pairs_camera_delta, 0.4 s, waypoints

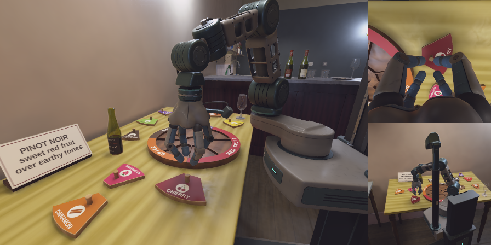R 16 92 508, 1 95 31, -93 12 -35, 33, tips 0 -26 157, 26 0 157, 0 26 157, -26 0 157. Base. Camera 342, 0 -95 -31

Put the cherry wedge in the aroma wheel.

position x=-8 y=+32 z=+10 rotation rx=-0.3 ry=+9.9 rz=+3.5 grip=+1 thumb thumb_x=+0 thumb_y=+0 thumb_z=+0 index index_x=+0 index_y=+0 index_z=+0 middle middle_x=+0 middle_y=+0 middle_z=+0 ring ring_x=+0 ring_y=+0 ring_z=+0 | base forward=+0 left=+0 turn_left=+0.0
